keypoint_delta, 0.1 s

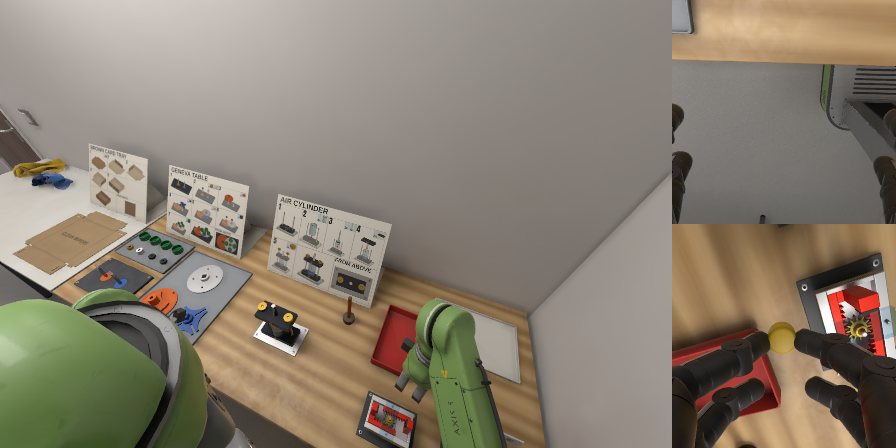R 183 657 204, 1 100 1, -66 1 -76, 13, tips 18 -15 147, 18 14 147, -18 22 146, -18 -22 146. L -360 618 203, 0 100 0, 92 0 -40, 126, tips 18 74 147, 18 -74 147, -18 -74 147, -18 74 147. Base. Camera 787, 0 66 75, 100 0 0

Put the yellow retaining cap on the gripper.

R455500470487501489510501504t500508497i500487495m500500500r500500500 L500500500500500500500500499
